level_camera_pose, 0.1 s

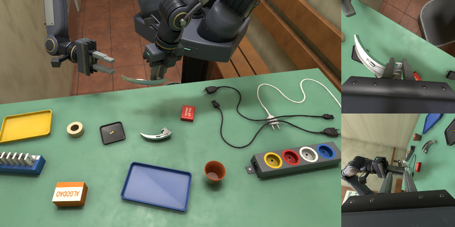R -184 490 597, 88 -2 -48, -12 96 -25, 27. L -32 511 573, -23 97 1, 80 18 57, 19. Camera 1436, 2 77 63, 100 -2 0
R454623399588498452488596475027 L492628393477597501580518557019

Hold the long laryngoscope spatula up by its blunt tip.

R460623396588499452488596475027 L494625393475597497583523550000
